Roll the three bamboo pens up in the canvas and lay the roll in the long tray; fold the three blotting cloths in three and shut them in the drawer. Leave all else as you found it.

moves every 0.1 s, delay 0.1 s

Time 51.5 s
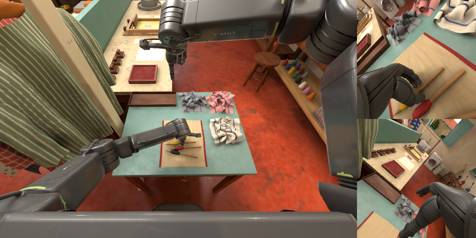C555 R497577361500600500500500600081t513490603i520589604m505590605r491534564l483533567e566521307 L507672334501595469503469405021t513477604i520444605m506444605r492466556l482467550e442606289 E500554

Rl500500493 Li500497501
Rl501500498 L500499499
Rr500500499 L500494499e498495506
Rl500501498 L500488500501500500500e495489511
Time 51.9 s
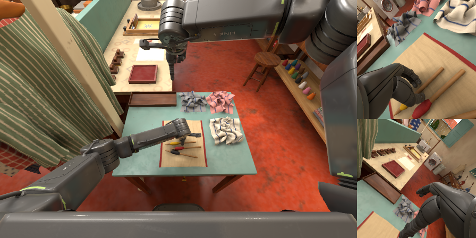C555 R497577361500600500500500600081t513489603i520589604m505590605r491534556l482532552e566521307 L507671334501595469503469405021t513477604i520444606m506444605r492466556l482467550e442606289 E500554

L499480500502500500500i500499500e491484515
L498477499504500500500t500503500i500499499m500497500e488481515
L492478494506500500500t500509500i500494499m500491500e482482512
L485481487508501500500t500509500i500493499m500491500e474482508
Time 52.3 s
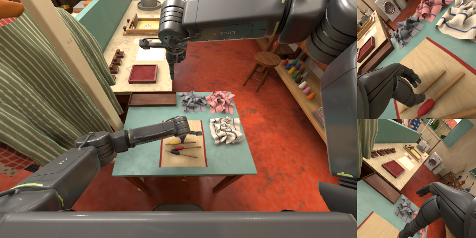C555 R497577361500600500500500600081t513489603i520589604m505590605r491534555l482533550e566520306 L507665334501596472503472404024t513478604i520441606m506443605r492466556l482467550e439602293 E500554

L474484477510502500500t500507500i500494500e463479506
L464487468511502500500e456475504
L460491461511502500500e454480496
L461495458511501500500e458490487
